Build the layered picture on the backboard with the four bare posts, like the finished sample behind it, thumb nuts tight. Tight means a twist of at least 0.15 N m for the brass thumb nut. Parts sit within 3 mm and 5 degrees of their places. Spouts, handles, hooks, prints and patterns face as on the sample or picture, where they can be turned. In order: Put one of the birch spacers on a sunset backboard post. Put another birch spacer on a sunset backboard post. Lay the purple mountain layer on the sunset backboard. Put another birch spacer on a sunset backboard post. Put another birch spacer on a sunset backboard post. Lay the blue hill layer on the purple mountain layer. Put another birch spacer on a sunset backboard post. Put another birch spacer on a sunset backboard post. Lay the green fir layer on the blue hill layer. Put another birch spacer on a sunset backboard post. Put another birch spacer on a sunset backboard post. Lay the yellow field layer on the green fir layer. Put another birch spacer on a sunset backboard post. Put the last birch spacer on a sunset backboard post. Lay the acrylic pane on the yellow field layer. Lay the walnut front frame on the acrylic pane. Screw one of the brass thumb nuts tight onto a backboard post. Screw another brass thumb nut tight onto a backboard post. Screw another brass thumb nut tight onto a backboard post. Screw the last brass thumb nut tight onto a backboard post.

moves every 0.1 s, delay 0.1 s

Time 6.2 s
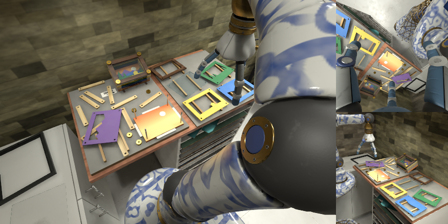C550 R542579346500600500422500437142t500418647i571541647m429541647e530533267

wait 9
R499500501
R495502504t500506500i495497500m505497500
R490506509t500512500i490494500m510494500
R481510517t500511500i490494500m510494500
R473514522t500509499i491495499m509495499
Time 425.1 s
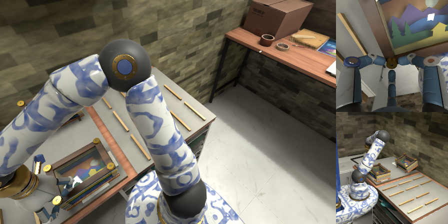C550 R416641279501600500600499503030t500477632i520511633m480512632e480548319

R500501500500467500500m504498500
R501501500500482500500t500504500i496497500m504498500
R500501500500497500500t500500501i496497500m504498500
R501501500500512500500t500498500i499499499m501500499
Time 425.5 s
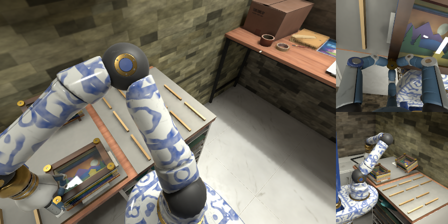C550 R416641279500600500595500533021t500481632i516509633m484510633e478551323

R500500500500526500500t500501499i497498498m503498498
R500500500500540500500t500504497i494497496m505497496
R500500499500550500500i493497495m507496495
R500500499500554500500
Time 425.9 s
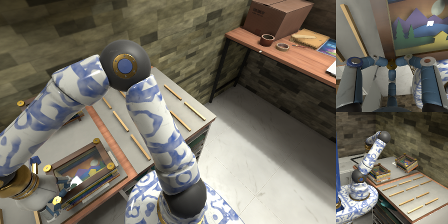C550 R416641279500600500597500477020t500482631i516508632m485509632e481545315

R500500500500554499500
R500500500500555499500i494498497m505496498
R500500500500554500500m505496497
R500499500500554500500
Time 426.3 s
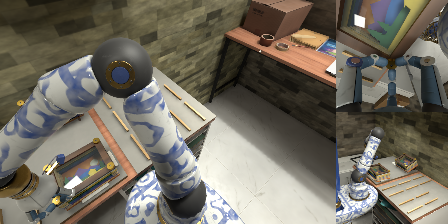C550 R416642279500600499548499412019t500482631i515508631m485509632e483540305

R500500500500554500500
R500500500500554500500
R500500500499553500500
R500500501499554499500
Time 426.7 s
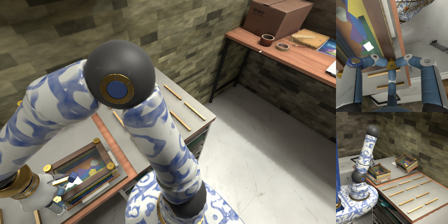C550 R416642279500600499468499405019t500481631i515508631m485509631e484537297

R500500501500555499500
R500500500500554500500
R501500500500554500500
R501500500500554499500
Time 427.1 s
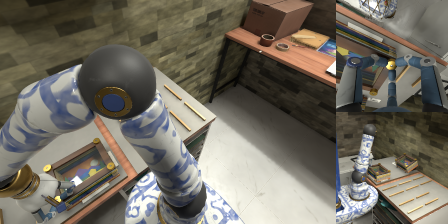C550 R416642279499600499408499461019t500482631i515508631m485509631e485536291

R501500500499554499500
R501500500499555500500
R501500500500554500500
R501500500500554500500
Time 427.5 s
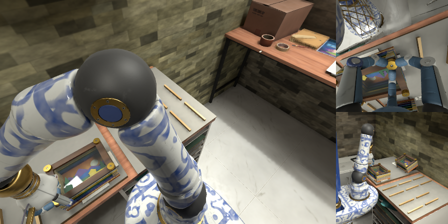C550 R416642279499600499409500542019t500482631i515508632m485509631e485535288

R501500500500554500500
R501500500500554499500
R501500500500554499500
R501500499500554500500
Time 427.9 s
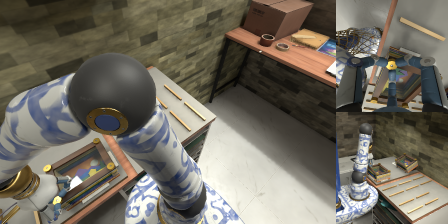C550 R416642279500600500470500595019t500482631i515508632m485509631e485535285

R501500499500554500500
R501500500499554500500
R500500500500554500500
R500500499500554499500
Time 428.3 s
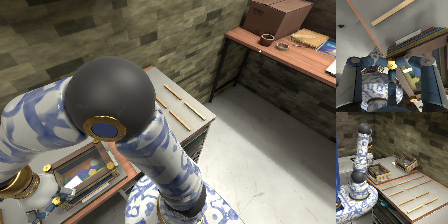C550 R416642279500600500551500586019t500482631i515508632m485509631e485535283

R500500499500552499500
R500500500500543500500
R500500500500533500500i493498496
R500500500500518500500
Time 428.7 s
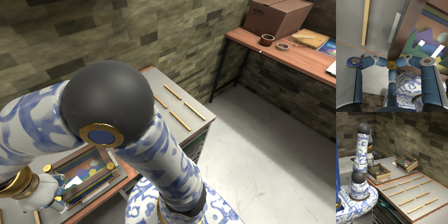C550 R416642279501600500593500536019t500482631i515508632m485509631e484535282

hold
Ri494498497
R500500499500500500500
hold
hold
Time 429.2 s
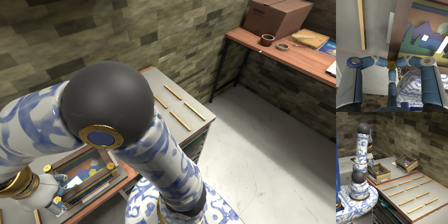C550 R416642279500600500595500532019t500482631i515508631m485509631e484535282

Ri495498498m504497498
R500499500500498500500t500501500i498499499m501499499
R500499500500489500500t500499500i501500500m499500500
R500499500500477500500t500498500i501501500m499501500
R500499500500463500500t500498500i501501500m499501500
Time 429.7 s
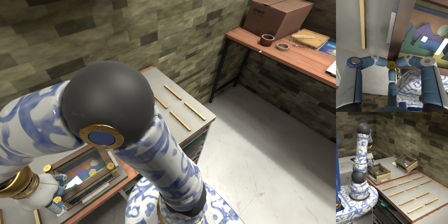C550 R416642279500600500590500543021t500481632i516508632m484510632e485535282

R500499500500452500500t500497500i502501500m498501500
R500500500500448501500i503501499m498502499
R500500500500447501500m498501500e500500508
R500500500500447500500t500499500i502502500m498501500
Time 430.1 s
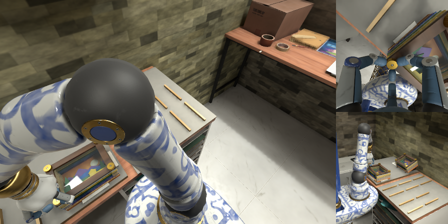C550 R416641279500600500539500592026t500478631i519510632m482511631e485535284

R500500500500447500500t500499501m498501501
R500500500500447500500t500499501
R500500500500447500500t500499501i501501501m498500501
R500500501500447500500
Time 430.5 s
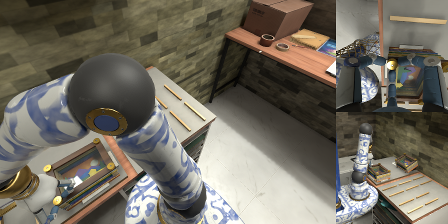C550 R416642279500600500459500591030t500477632i520511632m480512632e484535287

R500500500500448500500
R500500500500448500500
R500500500500447500500
R500499500500447500500
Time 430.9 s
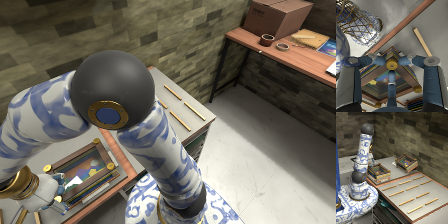C550 R416642279500600500406500534031t500476633i521512633m479511633e484535289

R501499500500446500500
R500500500500448500500
R500500500500449500500
R500500500500459500500
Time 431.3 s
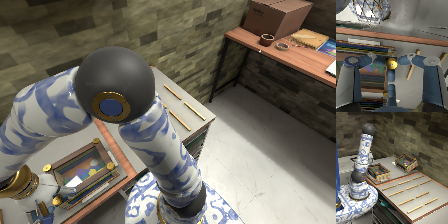C550 R416642279500600500411500455031t500476633i521512633m479511633e484536292

R500500500500471500500t500503500i498499500m503499500e499503509
R500501500500484500500t500506500i496498500m504498500
Rm504498500
Rt500504500i496497500m504498500
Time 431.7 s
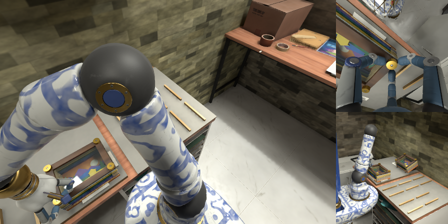C550 R416642279500600500434500425025t500480633i518511633m482510633e484536294

R500500500500504500500t500498500i496497500m504498500
R500500500500521500500i496497500m501500500
R500500500500539500500t500502499i497498498m503498498
R501500500500547500500t500508496i490495493m509494493
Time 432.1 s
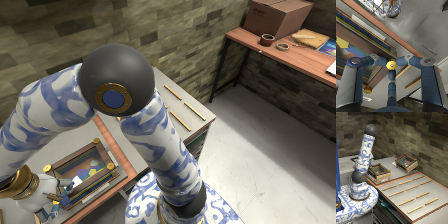C550 R416642279500600500419500442022t500479633i516508633m484510633e484536293

R501500500500548500500t500513493i485493488m515491488
R500500500500548500500t500512492i484492487m517490487
R500500500500548500500t500511493i484492488m516490488
R500500500499549500500
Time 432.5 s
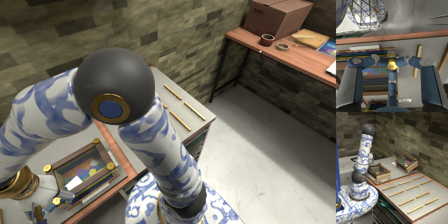C550 R416642279500600500401500512019t500482632i515508632m485510632e484535289

R500500500499548500500
R500500500500548500500i483494488
R500500500500546500500
R500499499500528500500i481498488m512485488
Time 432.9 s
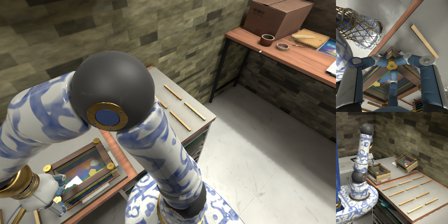C550 R416642279500600500434500575019t500483632i517504632m488513632e484535287

R500499499500510500500
hold
Ri480499488m511484488
R500500500500503500500
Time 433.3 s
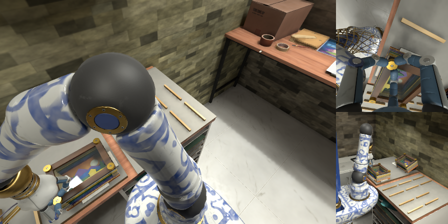C550 R416642279500600500448500585019t500483632i517504632m488513632e485535286

R500500500500522499500
R500499499500539499500
R500499499500528500500i480500488m511483488
R500500499500510500500
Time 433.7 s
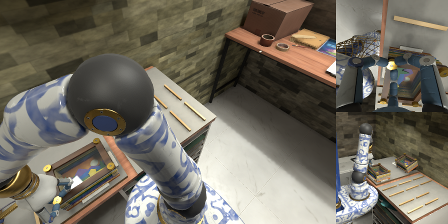C550 R416642279500600500481501598019t500483632i517505632m488513632e484535285

hold
Ri479501488m510481488
Rt500508495i484498491m510488491
R500499500t500503499i494500498m503495498
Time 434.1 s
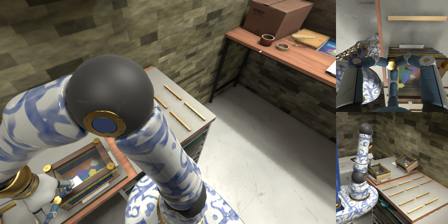C550 R416642279500600500485500599019t500483632i517505632m487513632e484535285

Rt500499500i501500500m500501500
R500498500t500498500i501501500m499501500
R500498500t500498500i501501500m498501500
R500497500t500497500i502502500m497500500
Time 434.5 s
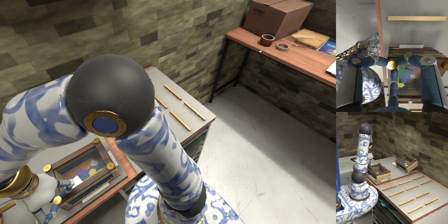C550 R416641279500600500485501599023t500481632i518505632m486515632e485535285

R501493499t500495500i505504500m494501500
R503486497t500494500i504505500m493500500
R505478495t500499500i500504500m497498500
R509471489t500495500i503505500m494500500
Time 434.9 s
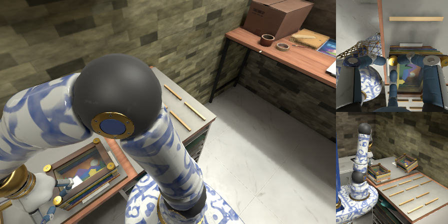C550 R417635277500600500485500599032t500476632i522510633m480514632e489533283

R513467483t500491502i508507502m490503502
R515466480t500488507i513509509m486506509
R515470481t500485513i511507511m488506511
R511478485i509506510m491505510
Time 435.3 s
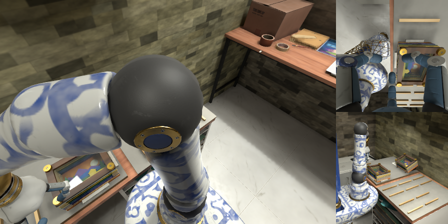C550 R423621270500600500485500599058t500464639i533519640m468519640e500531278

R507486491
R503494496t500497502
R501498499t500499500m499500501
hold
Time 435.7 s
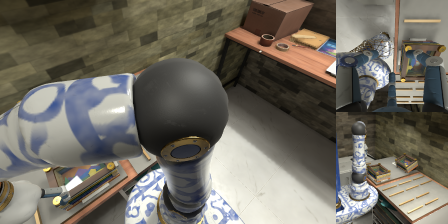C550 R425617267500600500485500599070t500457646i537522645m463522645e503531277

hold
hold
hold
hold
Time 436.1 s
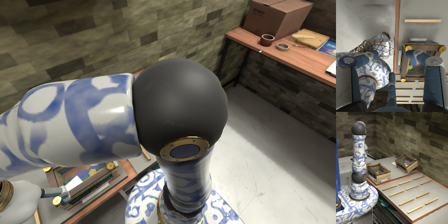C550 R425617267500600500485500599070t500457646i537522645m462521646e502531277

hold
hold
hold
hold
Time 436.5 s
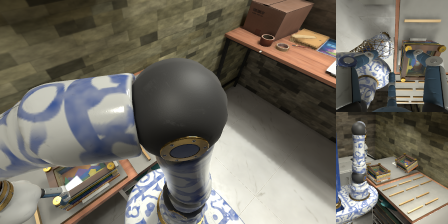C550 R425617267500600500485500599070t500457646i537522645m462521646e502531277

done
